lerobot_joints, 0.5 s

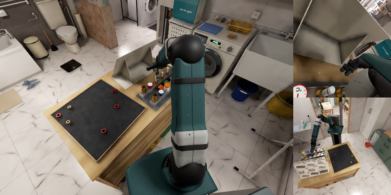R joints 14 37 97 9 -5, 671 -141 137, -1 -5 -100, 98 -18 0, 85, tips 15 -2 125, 24 97 126, 6 98 126. Torso joints 713. Base. Head -18 52. Camera 12 149 778, 59 -19 -79, -31 -95 0
{"j1.pos": 14.1, "j2.pos": 36.9, "j3.pos": 97.1, "j4.pos": 9.1, "j5.pos": -4.9, "grip.pos": 89, "thumb_x.pos": 15.3, "thumb_y.pos": -2.3, "thumb_z.pos": 124.7, "index_x.pos": 23.6, "index_y.pos": 97.2, "index_z.pos": 126.2, "middle_x.pos": 6.1, "middle_y.pos": 98.3, "middle_z.pos": 125.6, "t1.pos": 712.7, "forward.pos": 0.0, "left.pos": 0.0, "turn_left.pos": 0.0, "pan.pos": -18.2, "tilt.pos": 51.8}

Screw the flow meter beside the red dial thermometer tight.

{"j1.pos": 13.0, "j2.pos": 36.9, "j3.pos": 99.1, "j4.pos": 4.5, "j5.pos": -23.7, "grip.pos": 49, "thumb_x.pos": 15.3, "thumb_y.pos": 16.0, "thumb_z.pos": 124.6, "index_x.pos": 23.6, "index_y.pos": 78.2, "index_z.pos": 125.8, "middle_x.pos": 6.1, "middle_y.pos": 77.1, "middle_z.pos": 125.6, "t1.pos": 712.8, "forward.pos": 0.0, "left.pos": 0.0, "turn_left.pos": 0.0, "pan.pos": -18.1, "tilt.pos": 51.8}
